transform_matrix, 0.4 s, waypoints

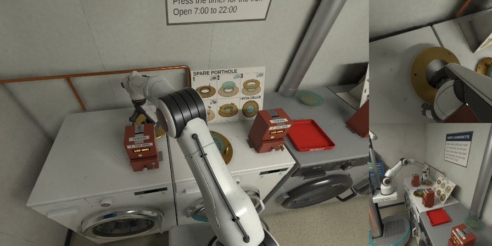R 656 342 889, -34 50 -80, 38 -70 -60, 49, tips 21 31 177, 33 101 178, 9 101 177, -14 57 94, -31 57 83. Base. Head -6 46. Camera 22 150 1587, 69 -7 -72, -10 -99 0
matrix: 0.861 0.379 -0.338 0.656 0.506 -0.700 0.503 0.342 -0.046 -0.605 -0.795 0.889; gripper: 0.049; thumb: 0.021 0.031 0.177; index: 0.033 0.101 0.178; middle: 0.009 0.101 0.177; ring: -0.014 0.057 0.094; little: -0.031 0.057 0.083
base: 0.000 0.000 0.000
head: -0.101 0.800

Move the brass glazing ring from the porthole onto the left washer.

matrix: 0.862 0.379 -0.338 0.660 0.506 -0.698 0.507 0.337 -0.044 -0.608 -0.793 0.889; gripper: 0.053; index: 0.034 0.108 0.178; middle: 0.009 0.103 0.178; little: -0.030 0.055 0.084
